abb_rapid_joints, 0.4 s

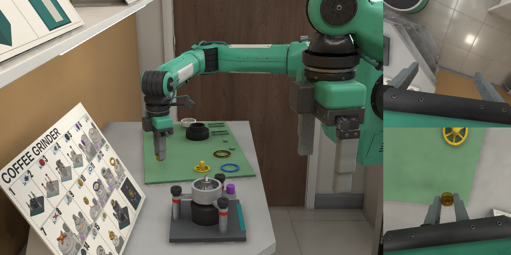R joints 88 31 -89 93 -92 90 -132, 616 -116 949, 0 0 -100, -26 97 0, 25. L joints 165 80 -136 100 -75 116 -162, 430 558 1201, 0 0 -100, 0 100 0, 110. Torso joints 608. Camera 674 1087 1457, -12 -93 -34, -99 13 -3
T_ROB_R: MoveAbsJ [88.3,30.6,-88.9,93.4,-91.8,90.2,-132.2], vmax, fine, tool0;
T_ROB_R: g_MoveTo 24.6;
T_ROB_L: MoveAbsJ [165.2,80.0,-136.3,99.5,-74.6,115.8,-161.9], vmax, fine, tool0;
T_ROB_L: g_MoveTo 110.0;
Set_torso [607.7];

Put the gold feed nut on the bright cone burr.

T_ROB_R: MoveAbsJ [92.5,20.5,-87.2,92.7,-87.9,93.6,-137.4], vmax, fine, tool0;
T_ROB_R: g_MoveTo 18.6;
T_ROB_L: MoveAbsJ [164.5,80.1,-135.6,99.6,-74.8,115.9,-161.8], vmax, fine, tool0;
Set_torso [608.6];
